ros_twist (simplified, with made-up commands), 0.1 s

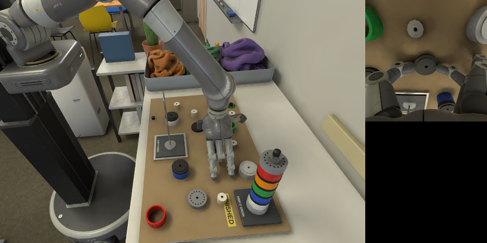R 660 -269 20, 0 -4 -100, 1 -100 4, 46, tips 0 -36 158, 30 114 166, 0 33 160, -30 117 163. Base. Camera 520 -765 626, 4 75 -67, 99 -10 -5

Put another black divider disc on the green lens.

twist: {linear: {x: 0.000, y: 0.000, z: 0.000}, angular: {x: 0.00, y: 0.00, z: 0.00}}
gripper: {position: 0.030}
thumb: {thumb_x: 0.000, thumb_y: 0.015, thumb_z: -0.009}
index: {index_x: 0.000, index_y: 0.000, index_z: 0.000}
middle: {middle_x: 0.000, middle_y: 0.000, middle_z: 0.000}
ring: {ring_x: 0.000, ring_y: -0.016, ring_z: 0.016}
cmd_vel: {linear: {x: 0.000, y: 0.000}, angular: {z: 0.00}}
